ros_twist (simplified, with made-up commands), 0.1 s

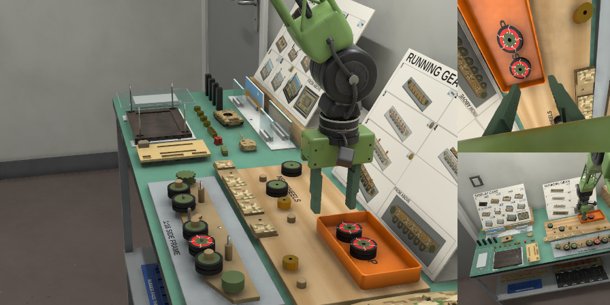R 998 -111 62, 0 0 -100, -100 2 0, 53. Base. Camera 559 -1020 580, 25 89 -39, 96 -27 0

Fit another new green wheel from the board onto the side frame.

twist: {linear: {x: -0.053, y: 0.233, z: 0.003}, angular: {x: 0.00, y: 0.00, z: 0.00}}
gripper: {position: 0.053}
cmd_vel: {linear: {x: 0.000, y: 0.000}, angular: {z: 0.00}}
